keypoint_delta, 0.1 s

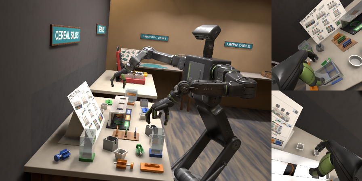R -89 380 1758, 1 100 0, -96 1 27, 68, tips 14 6 125, 24 88 126, 6 89 125, -10 40 66, -21 39 60. L 153 424 1189, -1 100 1, 100 1 -4, 68, tips 15 -5 124, 24 -88 125, 6 -88 125, -10 -40 66, -22 -39 59. Base. Camera 605, 2 22 97, 99 -10 0

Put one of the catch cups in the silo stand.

R466537541502500490499500509t500499500i500500500m500500500r500500500l500500500 L500500500505500500496500500t500500500i500500500m500500500r500499499l501500500 B500500500
